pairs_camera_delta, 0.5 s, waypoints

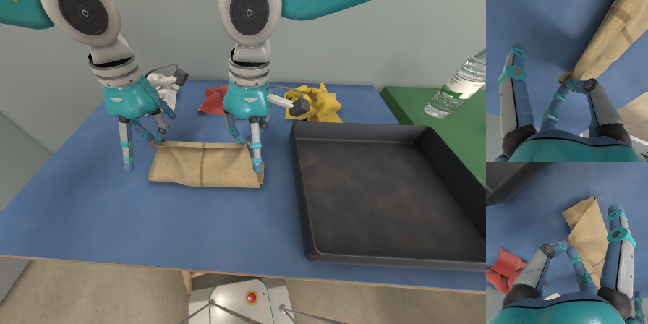R 9 -48 379, 0 63 78, -98 17 -14, 0, tips 0 -5 124, 76 0 122, 0 7 125, -76 0 122. L -185 -51 383, 0 62 79, 96 21 -17, 0, tips 0 7 122, 75 0 122, 0 -4 124, -81 0 120. Base. Head -9 52. Camera 343, 0 -62 -79

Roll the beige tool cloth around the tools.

R: position x=+1 y=+6 z=+21 rotation rx=-0.2 ry=-5.3 rz=-5.9 thumb thumb_x=+0 thumb_y=+17 thumb_z=-11 index index_x=-1 index_y=+0 index_z=+0 middle middle_x=+0 middle_y=-24 middle_z=-16 ring ring_x=+0 ring_y=+0 ring_z=+0 | L: position x=+0 y=+5 z=+21 rotation rx=+0.0 ry=+2.1 rz=+2.6 thumb thumb_x=+0 thumb_y=-13 thumb_z=-8 index index_x=+0 index_y=+0 index_z=+0 middle middle_x=+0 middle_y=+22 middle_z=-16 ring ring_x=-3 ring_y=+0 ring_z=-3 | base forward=+0 left=+0 turn_left=+0.0
